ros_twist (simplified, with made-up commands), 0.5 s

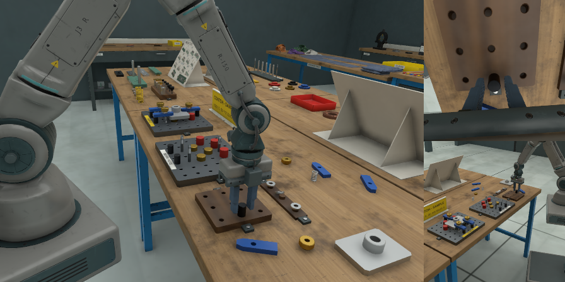R 437 -210 46, 0 0 -100, 93 -37 0, 32. Base. Camera -43 -583 460, 65 65 -39, 72 -70 3

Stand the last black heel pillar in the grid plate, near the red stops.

twist: {linear: {x: 0.000, y: 0.001, z: 0.000}, angular: {x: 0.00, y: 0.00, z: -0.01}}
gripper: {position: 0.000}
cmd_vel: {linear: {x: 0.000, y: 0.000}, angular: {z: 0.000}}
